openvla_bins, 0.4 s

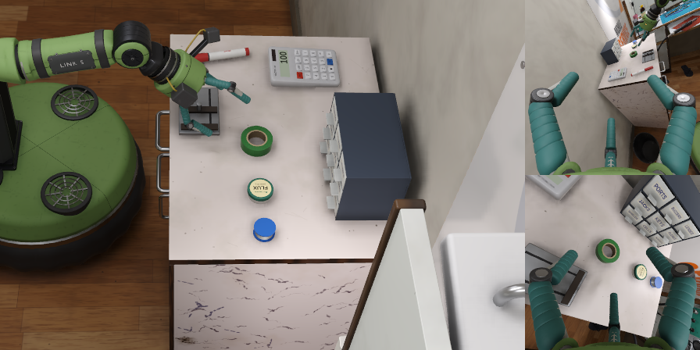R -65 -125 1623, 68 42 60, 70 -14 -70, 102. L -135 -709 1814, 38 85 -37, -92 29 -27, 102. Camera 1326, 8 -60 -80

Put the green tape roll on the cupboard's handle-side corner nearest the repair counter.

148 136 140 91 126 126 255 128 128 128 128 128 128 255
